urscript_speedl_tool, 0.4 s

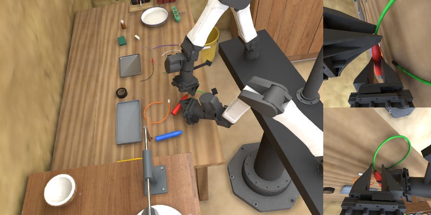R -11 1039 795, -17 95 -27, 57 -13 -81, 26. L -56 1043 740, -85 35 39, 30 94 -19, 21. Camera 1088, -12 81 57, 99 14 0

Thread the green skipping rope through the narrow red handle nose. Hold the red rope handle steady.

speedl(in_tool([0.057, -0.007, 0.028, 0.13, -0.27, 0.07]), a=5) # right
rq_move(133) # right
speedl(in_tool([0.000, 0.000, 0.000, 0.00, 0.00, 0.00]), a=5) # left
rq_move(217) # left
